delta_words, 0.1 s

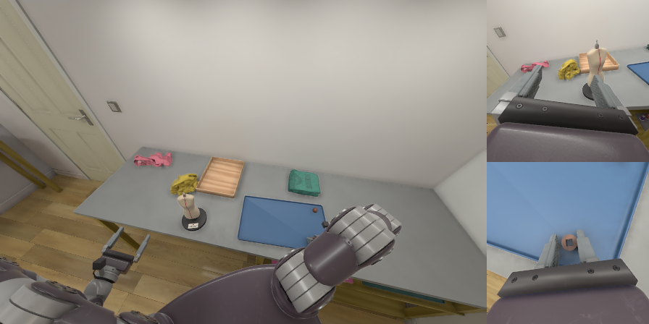R 370 898 348, -16 84 52, 96 0 29, 35. L -433 656 271, 13 7 99, 92 35 -15, 94. Base. Head -18 43. Camera 923, 0 69 73, 100 0 0

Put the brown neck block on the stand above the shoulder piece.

R right 0 close 10 L right 0
